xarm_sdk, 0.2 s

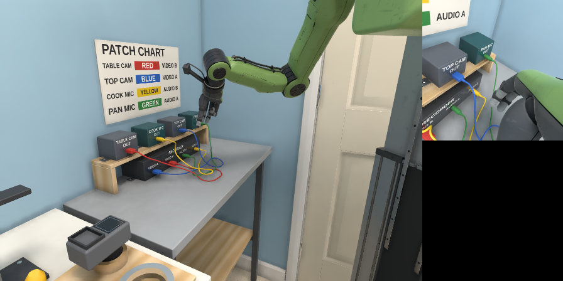R 361 -429 990, 27 -8 -96, -40 -91 -4, 70, tips 15 4 124, 24 89 126, 6 89 125, -10 40 66. Base. Camera 489 397 1174, -18 -94 -29, -98 19 -1
arm.set_servo_cartesian([360.9, -429.2, 990.4, -177.9, -16.5, -24.3])
arm.set_gripper_position(618)
arm.move_thumb(14.6, 4.3, 124.4)
arm.move_index(23.6, 89.0, 125.6)
arm.move_middle(6.2, 89.2, 125.4)
arm.move_ring(-9.9, 39.9, 66.0)
base.move(0.0, 0.0, 0.0)

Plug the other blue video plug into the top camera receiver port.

arm.set_servo_cartesian([358.7, -419.7, 992.3, -177.0, -16.6, -23.9])
arm.move_thumb(14.8, 4.9, 124.2)
arm.move_index(23.6, 89.3, 125.6)
arm.move_ring(-9.9, 39.9, 66.1)
